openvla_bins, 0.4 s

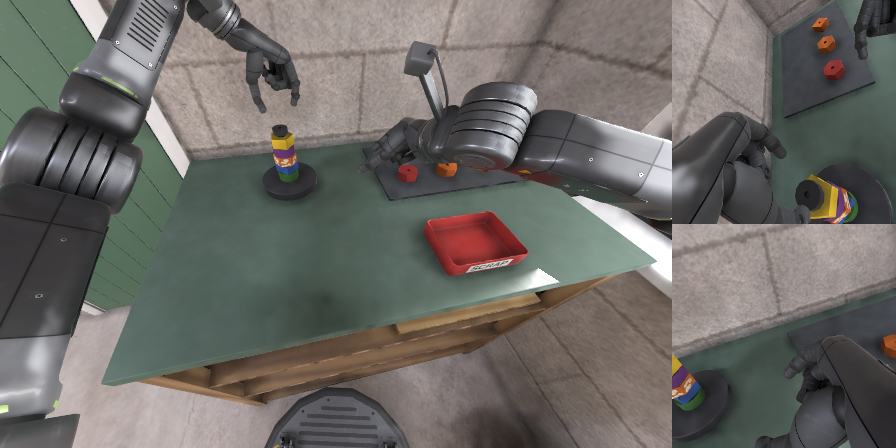R 70 -134 443, -65 26 72, 40 -69 61, 44, tips 15 6 124, 15 87 125, 6 44 74, -10 40 66, -21 39 60. L -123 -258 476, 1 66 75, -86 38 -33, 35, tips 15 -12 124, 15 -81 126, 6 -44 74, -10 -40 66, -21 -39 60. Base. Head 2 39. Camera 402, -1 -66 -75

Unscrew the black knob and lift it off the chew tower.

128 128 128 128 128 128 119 128 128 128 128 128 128 128 128 128 128 128 128 128 128 128 123 139 146 128 128 128 33 128 118 127 129 138 127 128 128 127 128 128 127 128 128 128 128 128 128 128 128
